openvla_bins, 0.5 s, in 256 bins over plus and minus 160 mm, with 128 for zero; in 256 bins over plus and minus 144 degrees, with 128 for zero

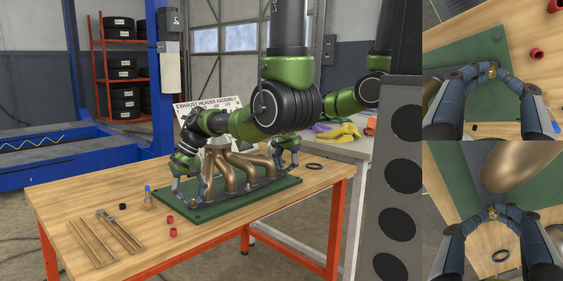R 273 106 1182, -10 91 41, -58 -39 72, 9, tips 0 -13 144, 12 12 146, -12 14 146. L -57 176 935, 16 95 28, -95 22 -22, 9, tips 0 13 144, 12 -12 146, -12 -13 146. Base. Camera 453, -1 -97 -25

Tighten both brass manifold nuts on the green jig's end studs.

126 129 129 124 168 138 0 128 128 128 128 128 128 128 128 128 128 128 130 129 167 139 0 128 128 128 128 128 128 128 128 128 128 128 128
